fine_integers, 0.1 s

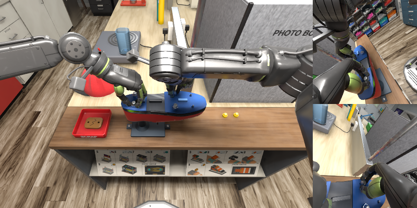R 475 -61 1005, 4 -2 -100, 87 -50 4, 11, tips 14 34 124, 24 61 125, 6 60 125, -10 43 56, -22 41 51. L 424 76 1005, -1 -5 -100, -9 100 -4, 11, tips 15 -34 124, 24 -60 126, 6 -60 125, -11 -43 56, -22 -42 51. Base. Head 0 50. Camera 100 0 1387, 64 0 -77, 0 -100 0
47477,-6077,100526,26881,15582,383,1132,1409,3378,12426,2398,6052,12527,558,5969,12525,-1004,4319,5575,-2166,4142,5092,42398,7599,100547,1388,-31247,705,1061,1482,-3435,12444,2392,-6001,12604,580,-5990,12499,-1053,-4266,5584,-2194,-4171,5075,0,0,0,-9,8724

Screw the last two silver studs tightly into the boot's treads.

47486,-6036,100413,26679,15934,372,1127,1355,3274,12426,2451,6157,12531,558,6126,12532,-1037,4265,5586,-2084,4055,5173,42410,7658,100544,1797,-31228,576,998,1531,-3330,12446,2394,-6103,12654,580,-6043,12501,-1076,-4292,5553,-2116,-4088,5144,6,4,2,-4,8722
